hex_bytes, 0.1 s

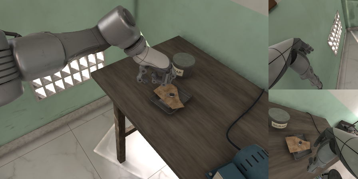R 79 484 502, 1 100 0, 99 -1 -13, 25, tips 15 22 122, 17 79 124, 7 47 80, -11 44 71. L -693 521 688, 0 100 0, -15 0 -99, 104, tips 9 10 133, 25 -112 135, 6 -113 135, -11 -113 131. Camera 600, 2 72 70, 100 -2 0

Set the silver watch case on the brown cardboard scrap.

7DA7CC7D3800800800C26800800800800800800800800800800800800800800800800800800000800800800800800800800800800800800800
